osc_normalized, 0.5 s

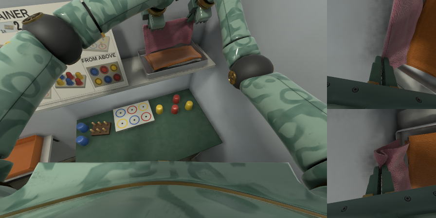R 720 -119 564, 66 23 -72, -67 -25 -70, 4. L 655 55 566, 66 23 -71, -67 -23 -70, 4. Base. Head 0 58. Camera 85 0 802, 53 0 -85, 0 -100 0

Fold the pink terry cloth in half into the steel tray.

[-0.068, -0.029, -0.143, -0.013, 0.003, 0.001, 1.00, -0.066, -0.029, -0.140, -0.010, 0.006, 0.000, 1.00, 0.000, 0.000, 0.000, 0.000, 0.000]
